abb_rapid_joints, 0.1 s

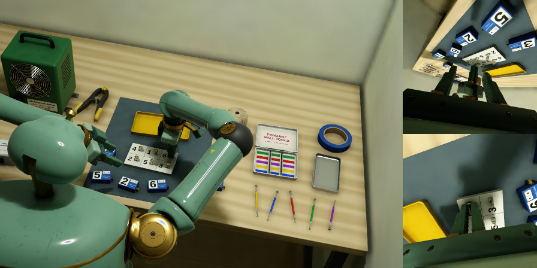R joints -51 144 53 89 133 -81 -15, 588 -240 34, -1 0 -100, -99 15 1, 8. L joints 124 21 -102 121 -125 51 -142, 466 -84 129, 30 -61 -73, 89 45 0, 52. Torso joints 179. Camera -572 -311 1310, 70 -1 -71, 7 -99 9
T_ROB_R: MoveAbsJ [-50.7,143.9,52.8,89.4,133.4,-80.9,-15.2], vmax, fine, tool0;
T_ROB_R: g_MoveTo 7.9;
T_ROB_L: MoveAbsJ [124.4,21.0,-101.9,121.4,-124.9,51.4,-142.1], vmax, fine, tool0;
T_ROB_L: g_MoveTo 51.8;
Set_torso [178.6];

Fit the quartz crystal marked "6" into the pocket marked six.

T_ROB_R: MoveAbsJ [-50.7,143.9,52.8,89.6,133.2,-80.7,-15.2], vmax, fine, tool0;
T_ROB_R: g_MoveTo 5.0;
